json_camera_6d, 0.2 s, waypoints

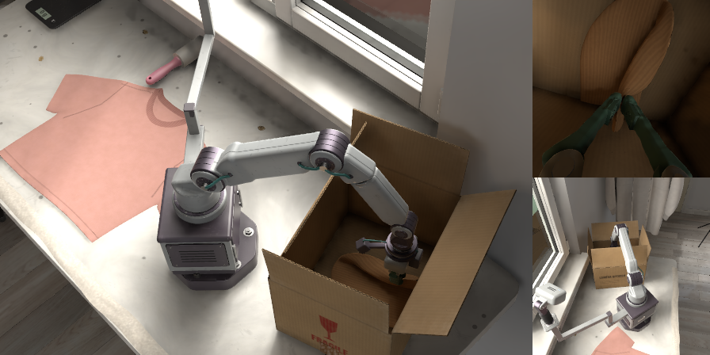R 296 220 1796, 7 58 81, 42 -76 50, 2. Camera 1685, -8 -59 -80
{"arm": {"position": [0.296, 0.220, 1.796], "rotation": [-0.904, -0.304, 0.299, 0.420, -0.756, 0.502], "gripper": 0.002}}

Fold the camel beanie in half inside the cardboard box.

{"arm": {"position": [0.286, 0.263, 1.802], "rotation": [-0.888, -0.329, 0.323, 0.454, -0.743, 0.491], "gripper": 0.000}}
